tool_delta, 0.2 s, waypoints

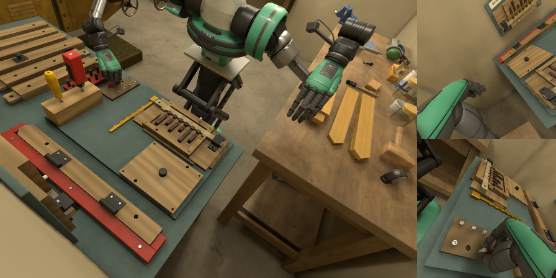R -275 669 797, 0 100 0, 67 0 -75, 0, tips 15 36 124, 16 56 125, 7 43 70, -10 40 61, -21 39 55. L 352 374 479, 0 100 0, 56 0 83, 96, tips 15 12 123, 21 -106 124, 4 -106 125, -13 -107 122, -28 -104 102. Base. Camera 1515, 16 77 62, 98 -21 0

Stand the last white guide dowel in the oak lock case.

R500500497t501509497i502490497m500500498r500500498l500500499 L500500500 B500500500
